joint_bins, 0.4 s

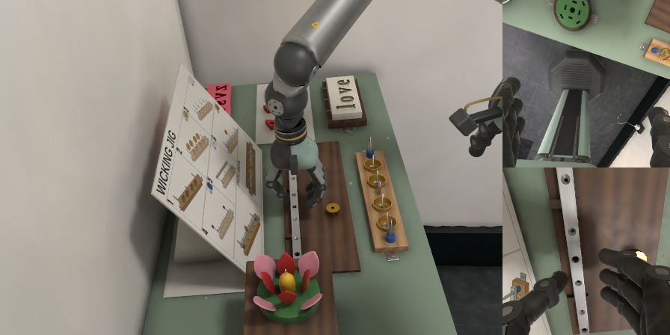R joints -52 134 23 98 -51 22 -33, 516 -417 66, -3 1 -100, -97 24 3, 32, tips 0 -28 145, 23 21 147, 0 21 147, -23 22 147. L joints 140 5 -93 112 -69 46 -66, 330 -67 335, 0 0 -100, 0 -100 0, 126, tips 0 76 145, 23 -74 147, 0 -74 147, -23 -74 147. Torso joints 739. Base. Camera 698 357 800, -9 -77 -63, -97 22 -12

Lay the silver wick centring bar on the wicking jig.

123 130 127 118 131 132 123 36 128 137 125 128 125 127 128 124 127 128 125 127 128 128 128 128 128 128 128 255 128 128 128 128 128 128 128 128 128 128 128 128 128 128 128 128
